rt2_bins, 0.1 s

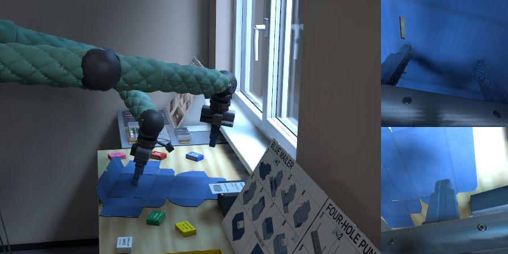R 941 21 161, -16 2 -99, 98 -11 -16, 0. L 680 79 17, -26 3 -97, -11 -99 0, 90. Base. Camera 835 -1845 798, 2 95 -30, 100 -2 0

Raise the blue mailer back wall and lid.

0 137 127 123 127 122 128 254 128 128 128 128 128 128 46 128 128 128
